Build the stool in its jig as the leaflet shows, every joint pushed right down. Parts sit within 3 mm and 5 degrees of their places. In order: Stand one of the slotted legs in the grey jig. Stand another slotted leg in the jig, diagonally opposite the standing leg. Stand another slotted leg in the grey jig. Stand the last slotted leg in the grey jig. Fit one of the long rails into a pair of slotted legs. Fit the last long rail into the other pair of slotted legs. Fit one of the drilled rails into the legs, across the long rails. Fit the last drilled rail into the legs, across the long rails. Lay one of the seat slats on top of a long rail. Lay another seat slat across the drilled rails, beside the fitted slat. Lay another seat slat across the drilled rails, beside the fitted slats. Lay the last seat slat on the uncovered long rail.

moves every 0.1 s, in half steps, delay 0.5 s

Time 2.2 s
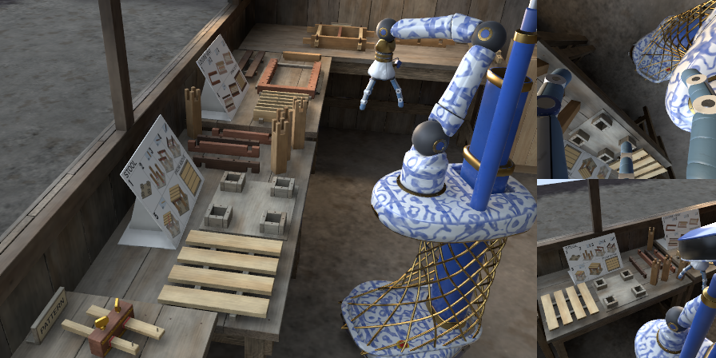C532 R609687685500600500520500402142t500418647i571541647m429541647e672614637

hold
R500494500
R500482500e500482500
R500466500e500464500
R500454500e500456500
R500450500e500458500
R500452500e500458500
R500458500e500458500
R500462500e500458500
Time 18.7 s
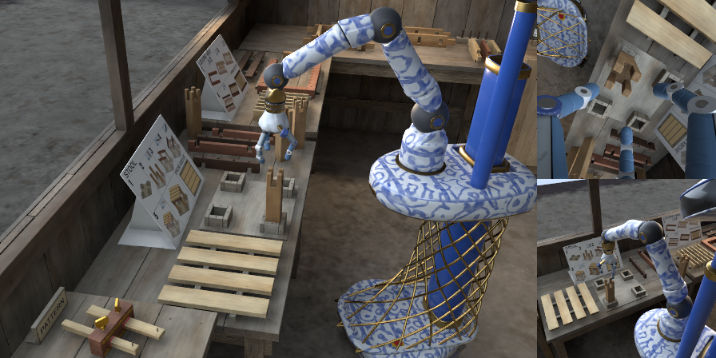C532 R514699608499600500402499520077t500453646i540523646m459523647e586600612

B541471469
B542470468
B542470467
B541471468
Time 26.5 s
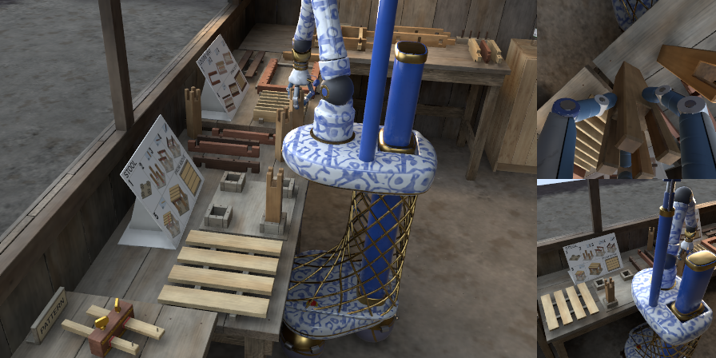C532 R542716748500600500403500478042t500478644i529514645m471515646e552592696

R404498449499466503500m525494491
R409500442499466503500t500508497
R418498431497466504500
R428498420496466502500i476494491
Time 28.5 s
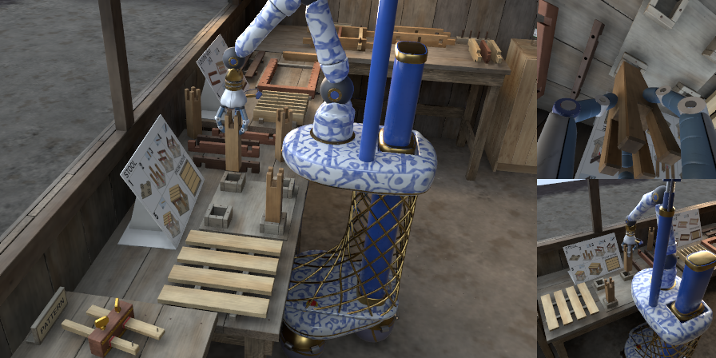C532 R481710668500600498482498402042t500479644i529516646m471516646e539591672

R501500502t500504498
R501504502
R500508504
R499510503t500504499
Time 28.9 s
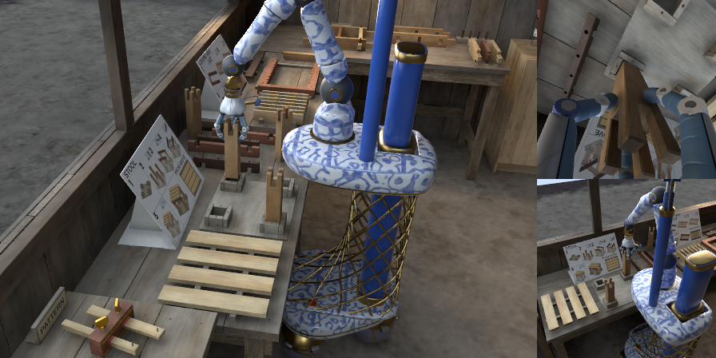C532 R481715667500600497483497401042t500479644i529516646m471516646e536592672

R501510502
R502514499
R500518500
R500524500m526496490
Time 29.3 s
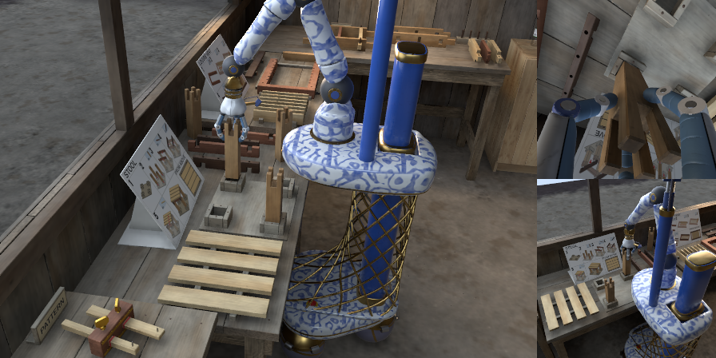C532 R481716667499600497483497401042t500479644i529516646m471516646e535592673

R500528500t500503498
R500526500i474496490
R501524502t500503499
R501520502
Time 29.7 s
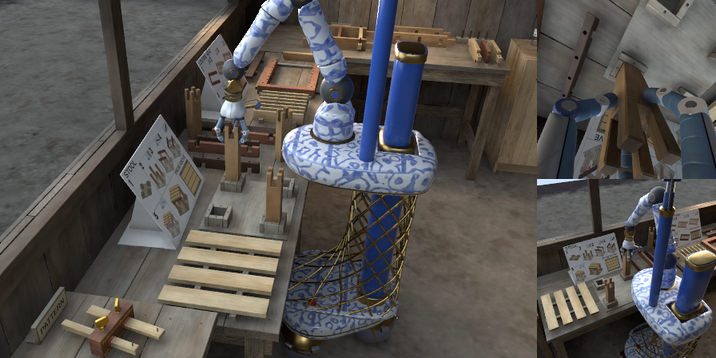C532 R481719667499600497483497401042t500479645i529516646m471516646e533593673

R500514500
R502506499
hold
hold
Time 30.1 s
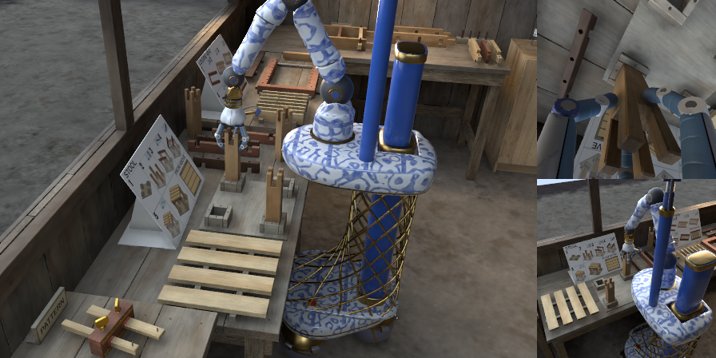C532 R481725667500600497483497401042t500479644i529516646m471517646e528596674

Rt500502499i482493494m518493494
Rt500501500i493499499m507499499
Rt500499500i500501500m500501500
R500500500t500499500i501501500m499501500
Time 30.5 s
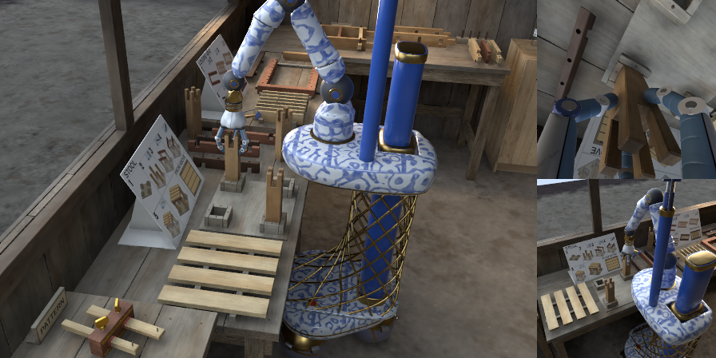C532 R481728667499600497483497401042t500479644i528517646m471517646e526597674

R500498500t500498500i501501500m499501500
Rt500497500i501501500m499501500
Rt500492501i505503500m496503500
Rt500483501i511507500m490507500
Rt500482501m490507500
Rt500486501i506504500m494504500
Ri501501500m499500500
R500486500i499499500m502498500
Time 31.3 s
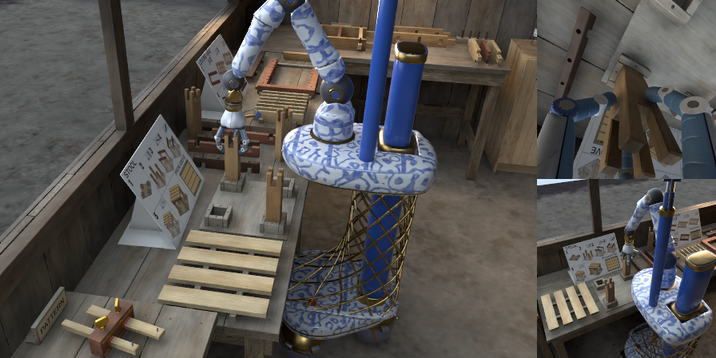C532 R481727667499600497483497401048t500476645i531518646m468518646e526597674

R500468500
R500444500t500499500m502499500
R500420500t500498500m501500500
R497416508t500497500i501501500m499501500
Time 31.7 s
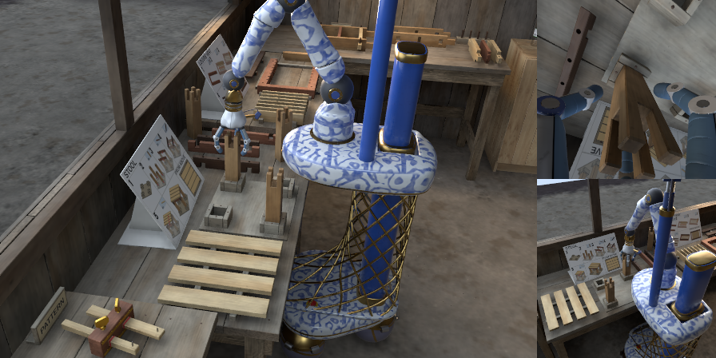C532 R481727667499600497483497401076t500457646i541523646m459524646e526597674

R491428522499502498500t500498500
R476450547500508500500
R462472574503514501500
R457488590503516501500
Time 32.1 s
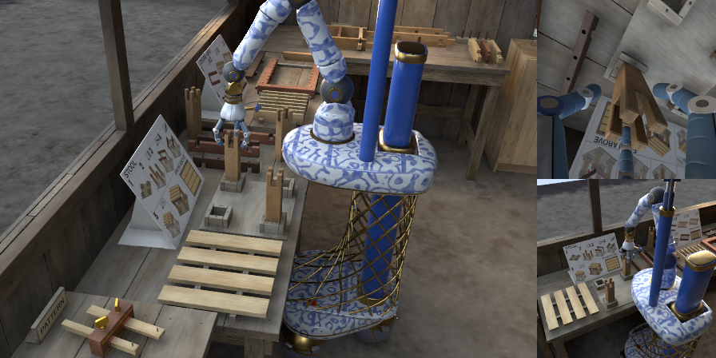C532 R481718667499600497483497401075t500455646i540523646m460522646e531594673

R455498595503516501500
R454500598503516501500
R454500598504516503500
R453502596505516502500
